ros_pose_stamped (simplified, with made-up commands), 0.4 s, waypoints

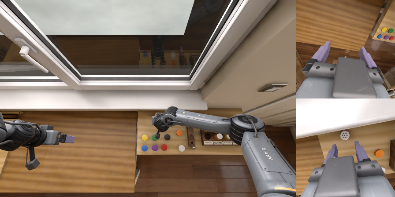R 410 -69 118, 34 0 -94, 0 -100 0, 57. L 254 388 386, 0 0 -100, 0 -100 0, 94. Base. Head 0 69. Camera 216 0 986, 36 0 -93, 0 -100 0
right_pose: {position: {x: 0.4100, y: -0.0693, z: 0.1176}, orientation: {x: -0.985, y: -0.001, z: -0.175, w: 0.001}}
right_gripper: {position: 0.0565}
left_pose: {position: {x: 0.2537, y: 0.3878, z: 0.3862}, orientation: {x: -1.000, y: 0.000, z: 0.000, w: 0.000}}
left_gripper: {position: 0.0940}
base: {forward: 0.0000, left: 0.0000, turn_left: 0.000}
head: {pan: 0.002, tilt: 1.200}

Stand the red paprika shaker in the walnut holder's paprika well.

right_pose: {position: {x: 0.4142, y: -0.0688, z: 0.1066}, orientation: {x: -0.975, y: -0.001, z: -0.222, w: 0.002}}
base: {forward: 0.0000, left: -0.0002, turn_left: 0.000}
